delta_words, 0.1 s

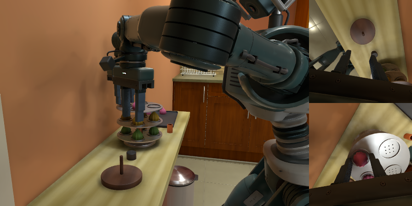R -105 172 842, 1 100 -1, 81 -1 58, 42. L -55 158 591, -1 100 1, -66 -2 75, 46. Base. Camera 1188, 0 21 98, 100 -1 0

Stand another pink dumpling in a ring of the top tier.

R right 0 open 4 B500500500
